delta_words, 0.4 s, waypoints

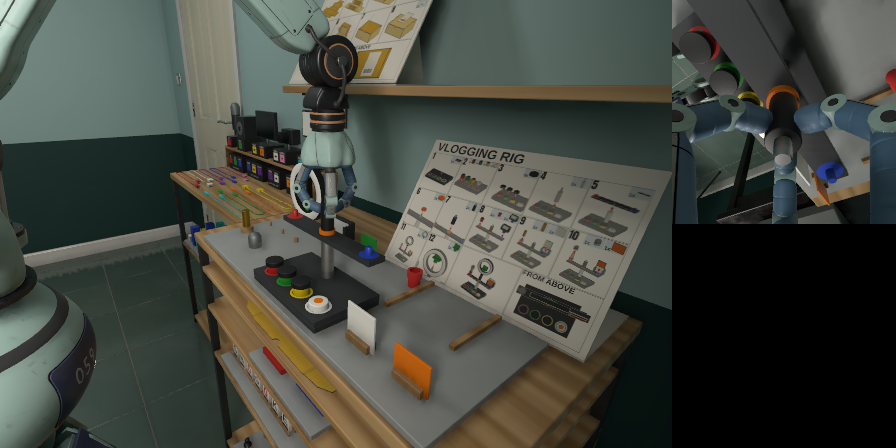R -14 214 618, 0 100 1, 92 1 -39, 19, tips 0 -18 131, 15 8 132, -15 10 132. Base. Camera 1195, 0 35 94, 100 -1 0

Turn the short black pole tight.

R left 1 up 1 cw 12 close 14t500518486i473486474m525484476 B500500500
